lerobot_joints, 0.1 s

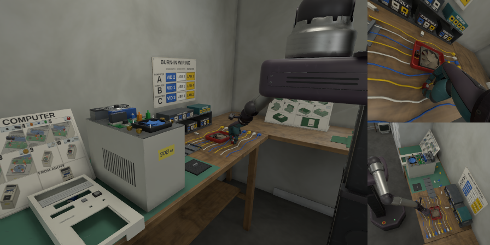R joints 82 100 44 76 31 -17 -102, 455 -390 20, 0 0 -100, 89 -46 0, 6, tips 15 31 124, 16 60 126, 7 44 74, -10 40 66, -21 39 60. Torso joints 890. Base. Camera -26 614 422, 63 -73 -26, -76 -65 0
{"j1.pos": 82.2, "j2.pos": 100.3, "j3.pos": 44.3, "j4.pos": 75.7, "j5.pos": 31.1, "j6.pos": -17.4, "j7.pos": -101.5, "grip.pos": 6, "thumb_x.pos": 15.1, "thumb_y.pos": 31.1, "thumb_z.pos": 124.3, "index_x.pos": 15.9, "index_y.pos": 59.9, "index_z.pos": 125.8, "middle_x.pos": 6.7, "middle_y.pos": 43.8, "middle_z.pos": 73.8, "ring_x.pos": -9.7, "ring_y.pos": 40.2, "ring_z.pos": 65.7, "little_x.pos": -21.4, "little_y.pos": 39.2, "little_z.pos": 59.7, "t1.pos": 889.8, "forward.pos": 0.0, "left.pos": 0.0, "turn_left.pos": 0.0}

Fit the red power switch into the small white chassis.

{"j1.pos": 82.2, "j2.pos": 99.6, "j3.pos": 44.1, "j4.pos": 76.2, "j5.pos": 31.7, "j6.pos": -17.5, "j7.pos": -101.4, "grip.pos": 0, "thumb_x.pos": 15.6, "thumb_y.pos": 40.6, "thumb_z.pos": 121.3, "index_x.pos": 16.9, "index_y.pos": 50.4, "index_z.pos": 121.8, "middle_x.pos": 6.6, "middle_y.pos": 43.2, "middle_z.pos": 73.5, "ring_x.pos": -9.7, "ring_y.pos": 40.2, "ring_z.pos": 64.7, "little_x.pos": -21.0, "little_y.pos": 39.3, "little_z.pos": 59.2, "t1.pos": 889.8, "forward.pos": -0.1, "left.pos": -0.1, "turn_left.pos": 0.0}
